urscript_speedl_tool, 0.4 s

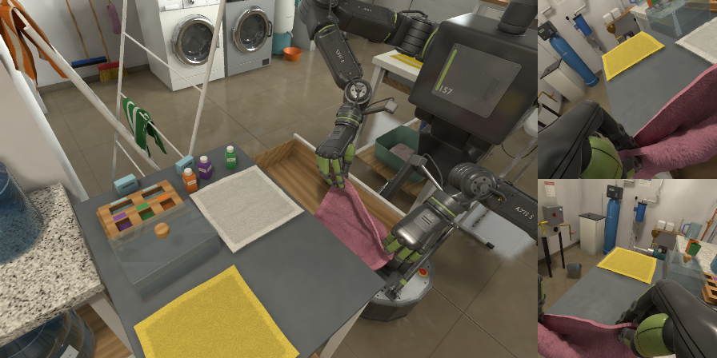R 208 504 516, 19 88 -44, -77 -14 -62, 0, tips 14 42 124, 22 52 126, 3 50 125, -12 47 122, -27 49 109. L 313 576 384, -14 99 8, 77 6 63, 0, tips 17 -31 124, 21 -46 124, 6 -44 124, -13 -47 122, -27 -49 109. Base. Camera 1495, 4 70 72, 100 -6 0

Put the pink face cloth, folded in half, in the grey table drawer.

speedl(in_tool([-0.021, 0.073, 0.047, 0.05, -0.03, 0.02]), a=5) # right
rq_move(255) # right
set_thumb([0.000, 0.000, 0.000]) # right
set_index([0.000, 0.000, 0.000]) # right
set_middle([0.000, 0.000, 0.000]) # right
set_ring([0.000, 0.000, 0.000]) # right
set_little([0.000, 0.000, 0.000]) # right
speedl(in_tool([-0.008, -0.047, 0.039, -0.02, -0.01, 0.00]), a=5) # left
rq_move(255) # left
set_thumb([0.000, 0.000, 0.000]) # left
set_index([0.000, 0.000, 0.000]) # left
set_middle([0.000, 0.000, 0.000]) # left
set_ring([0.000, 0.000, 0.000]) # left
set_little([0.000, 0.000, 0.000]) # left
set_base([0.000, 0.000, 0.000])
